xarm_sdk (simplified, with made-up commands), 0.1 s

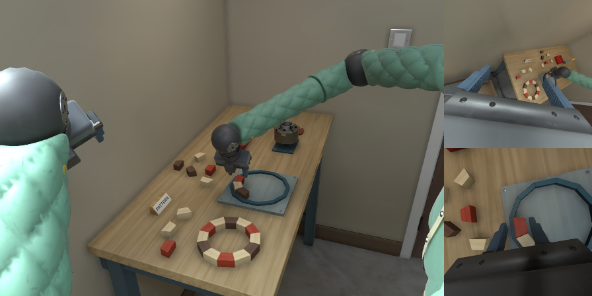R 739 -361 879, 8 -48 -87, -98 -18 0, 46. L 711 256 1271, 57 -49 -66, -39 -87 31, 110. Base. Camera 227 547 1539, 47 -75 -47, -86 -51 -5
right.set_servo_cartesian([738.6, -361.2, 879.3, 179.7, -29.2, -79.5])
right.set_gripper_position(354)
left.set_servo_cartesian([711.0, 255.9, 1270.6, 154.9, -43.1, -6.2])
left.set_gripper_position(850)
base.move(0.0, 0.0, 0.0)

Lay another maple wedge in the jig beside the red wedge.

right.set_servo_cartesian([748.9, -370.4, 894.0, 180.1, -29.8, -71.5])
left.set_servo_cartesian([711.0, 255.7, 1270.7, 154.9, -43.1, -6.2])
